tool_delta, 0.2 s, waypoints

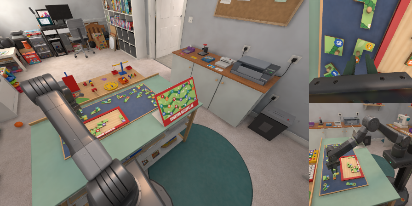R -594 712 616, 1 100 0, 85 -1 -53, 25. Base. Head -38 44. Camera 1538, 0 69 72, 100 0 0

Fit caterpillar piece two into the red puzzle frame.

R501493508501500501500 B500500500 E501500
